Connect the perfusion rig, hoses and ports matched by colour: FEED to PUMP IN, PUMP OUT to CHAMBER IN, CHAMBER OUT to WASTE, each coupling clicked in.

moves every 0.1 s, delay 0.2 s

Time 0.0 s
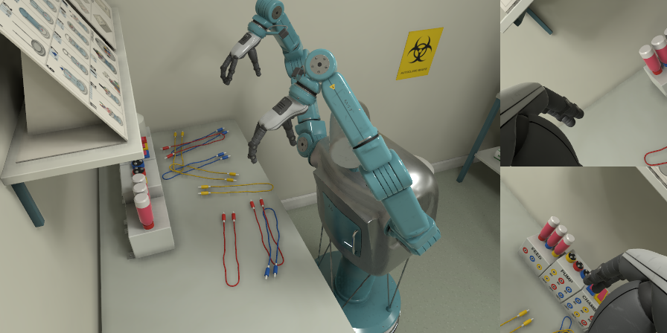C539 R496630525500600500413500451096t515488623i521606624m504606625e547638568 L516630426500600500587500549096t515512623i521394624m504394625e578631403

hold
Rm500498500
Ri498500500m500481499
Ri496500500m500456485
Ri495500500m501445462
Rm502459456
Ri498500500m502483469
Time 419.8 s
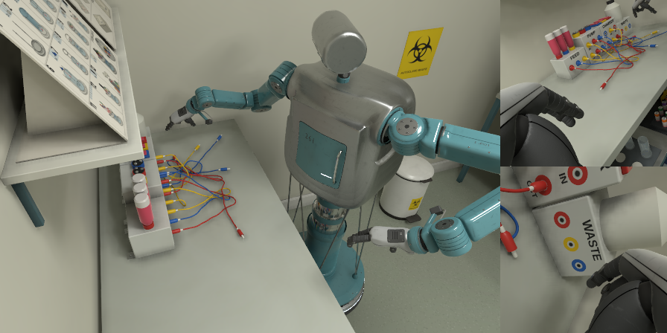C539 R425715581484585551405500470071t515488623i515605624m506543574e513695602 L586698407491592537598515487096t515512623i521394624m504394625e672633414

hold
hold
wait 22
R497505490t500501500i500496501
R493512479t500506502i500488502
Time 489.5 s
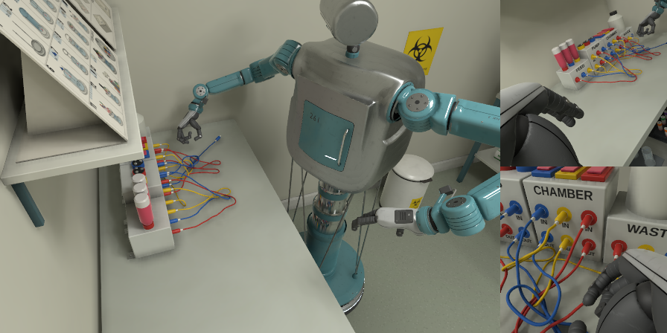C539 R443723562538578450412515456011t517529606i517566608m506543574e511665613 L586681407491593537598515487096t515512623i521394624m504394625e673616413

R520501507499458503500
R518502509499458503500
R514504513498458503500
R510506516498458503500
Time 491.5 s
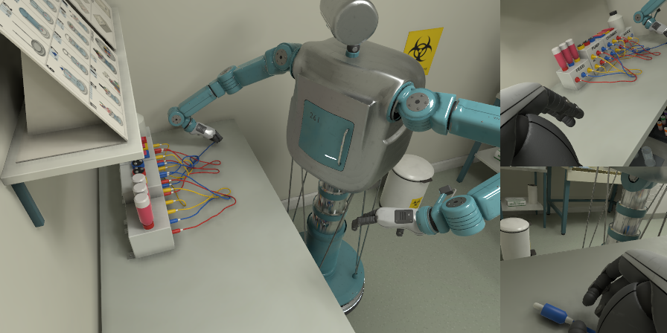C539 R460738588524585546589500454011t517529606i517566608m506543574e483664589 L586681407491593537598515487096t515512623i521394624m504394625e673616413

R503506505500502500500
R506511510
R507513511500502500500
R505512509
R504510507
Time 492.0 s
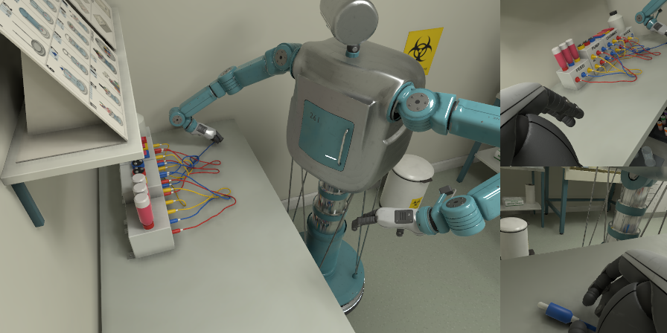C539 R461741591525585546588500452011t517529606i517566608m506543574e483665589 L586681407491593537598515487096t515512623i521394624m504394625e673616413

R502506504
R501503502
hold
Rt500499501
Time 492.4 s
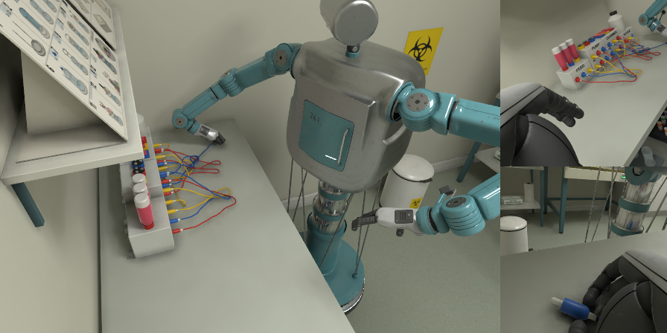C539 R463744593526585546587500451011t517529606i517566608m506543574e484666588 L586681407491593537598515487096t515512623i521394624m504394625e673615413

hold
hold
R501502502500499500500t500504500i500495500
R502502502500498500500
hold
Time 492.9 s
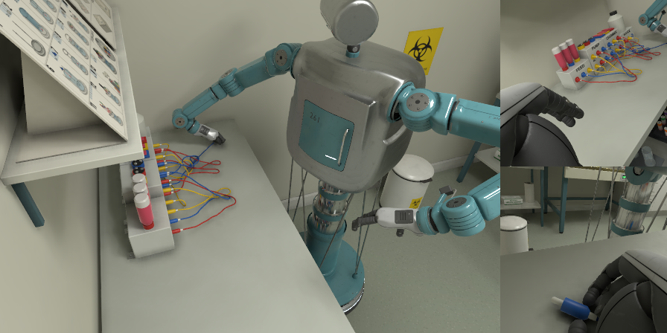C539 R463744594525585546588500452010t518529606i518565607m506543574e484666589 L586681407491593537598515487096t515512623i521394624m504394625e673616413

Rt500502501i501496501
Ri500496501
Rt499502500i500496500
R500502501t499501499
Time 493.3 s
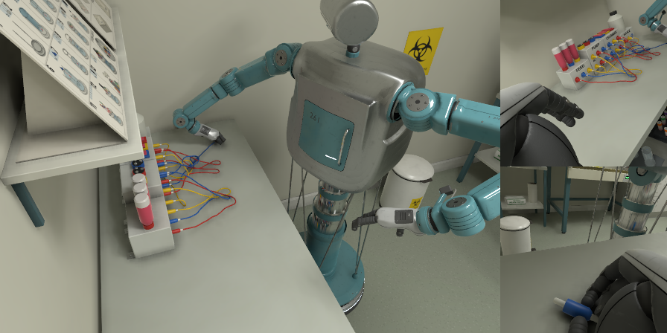C539 R463744594525585546588500453004t518533606i518559608m506543574e484666589 L586681407491593537598515487096t515512623i521394624m504394625e673616413

R500501501t500506497i501493497m500500497
R500496501t501510495i502490494
R500489500t501511495i502489494m500500497
R500483500t501508497i502492497m500500497
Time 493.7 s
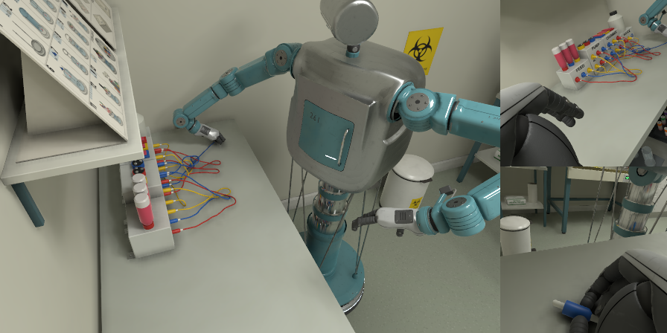C539 R463744594525585546588500453002t518534606i518557607m507543572e484666590 L586681407491593537598515487096t515512623i521394624m504394625e673616413

R500481499t501504498i501495498m500500497
R500487500m500500497
R500495500t500505498m500500497
Rm500500497
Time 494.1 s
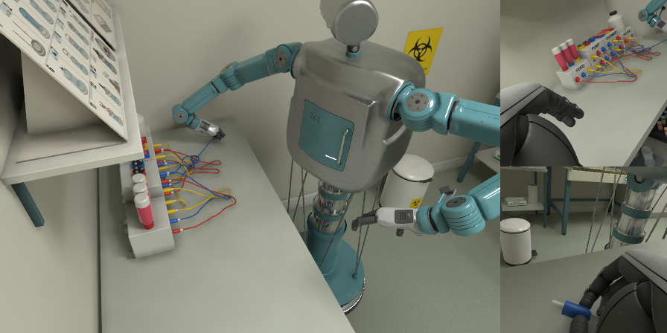C539 R463737594524585546588500453002t518534606i519557608m507544568e485661595 L586681407491593537598515487096t515512623i521394624m504394625e673616413

hold
Rm500500497
R499499498500503500500t501507497i501493496m500501498
R498497494501509501500t501509496i501491495m500501498
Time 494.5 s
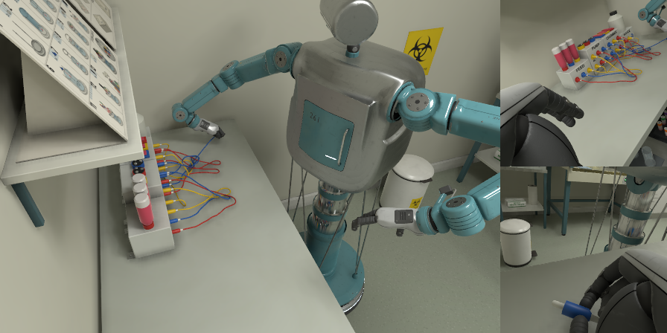C539 R463737594525585546588500453002t518534606i519557608m507544565e485661595 L586681407491593537598515487096t515512623i521394624m504394625e673616413

R496493487501519502500i502491495
R494489481501529502500m500501499
R493486476501536502500
R493485473502540502500
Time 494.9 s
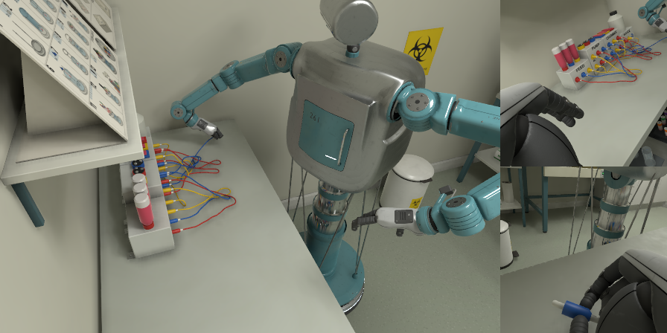C539 R462734589534585540573502432002t518534606i519557608m507545563e485661595 L586681407491593537598515487096t515512623i521394624m504394625e673616413

R493485473502542502500t501512494i501489494e510485522
R492484473502542502500t502514493i502488493
R490485474502542502500t502515492i503486492
R488487475503542501500t502517490i503484490
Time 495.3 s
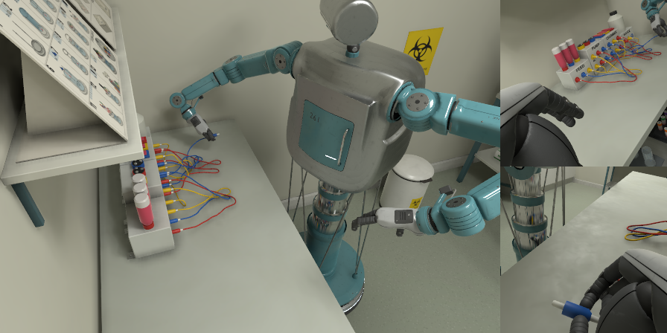C539 R460728577549586517523507403002t517534606i518557608m507545563e488655603 L586681407491593537598515487096t515512623i521394624m504394625e673616413

R483491479503543500500t503519489i504483489
R477495484503543500500t503520488i504482488
R472498489503542500500e512493512
R469500491503542500500e511493510
